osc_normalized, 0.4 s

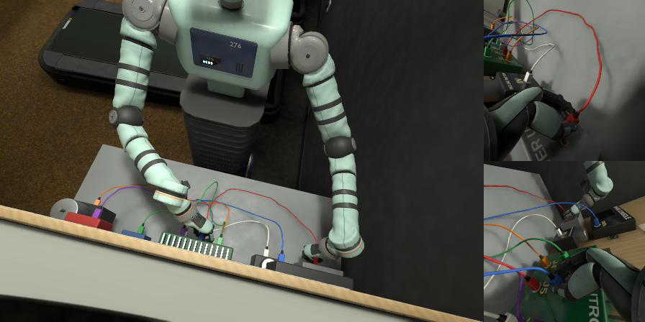R 539 61 163, 36 -3 -93, 18 98 4, 10, tips 13 25 104, 24 46 105, 4 50 104. L 521 444 93, 30 43 -85, -5 90 43, 10, tips 14 -27 104, 25 -48 105, 9 -50 105. Base. Camera 625 134 960, -42 -1 -91, -21 97 9

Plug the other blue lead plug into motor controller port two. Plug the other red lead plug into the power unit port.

[-0.037, 0.028, 0.015, 0.000, 0.000, 0.000, 1.00, -0.019, -0.210, 0.098, 0.047, 0.102, 0.044, -0.003, 0.092, 0.042, 0.011, -0.003, -0.005, 0.001, 0.003, 0.000, 1.00, 0.000, 0.000, 0.000, 0.000, 0.000, 0.000, 0.000, 0.000, 0.000, 0.000, 0.000, 0.000]
